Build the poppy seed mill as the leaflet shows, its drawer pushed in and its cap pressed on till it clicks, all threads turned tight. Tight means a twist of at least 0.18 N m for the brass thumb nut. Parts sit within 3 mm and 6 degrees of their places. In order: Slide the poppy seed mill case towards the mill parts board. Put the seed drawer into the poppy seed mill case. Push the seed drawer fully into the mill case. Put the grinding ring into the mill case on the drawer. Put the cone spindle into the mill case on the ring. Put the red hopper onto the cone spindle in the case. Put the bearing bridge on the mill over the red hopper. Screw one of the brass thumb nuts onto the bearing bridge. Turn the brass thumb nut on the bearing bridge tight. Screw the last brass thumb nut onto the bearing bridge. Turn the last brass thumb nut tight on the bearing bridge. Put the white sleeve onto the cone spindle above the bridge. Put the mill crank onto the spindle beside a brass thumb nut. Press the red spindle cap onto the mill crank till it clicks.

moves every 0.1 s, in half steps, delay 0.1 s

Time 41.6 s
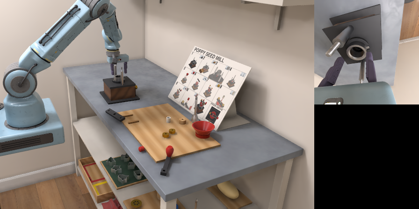C524 R448629636501600501409502459057e439535567

R573414442
R590436428e506486433
R601462421
R607476418
R608488414
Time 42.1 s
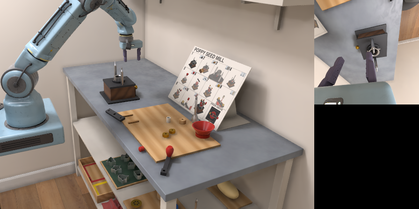C524 R468609620501600500409501459057e437529551

R608496414500500500460
R612504411500500500460
R610508414500500500462
R606514416e542544466
R606518416e544550468
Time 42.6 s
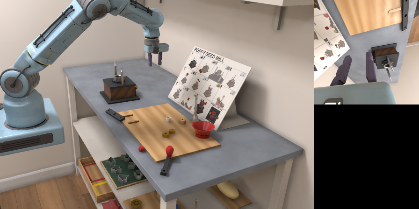C524 R498608597501600500409501459030e445534539

R610524412e545556476
R604526416e545560486
R603530418e547570492
R601532421e548576500
R584534435e543574505
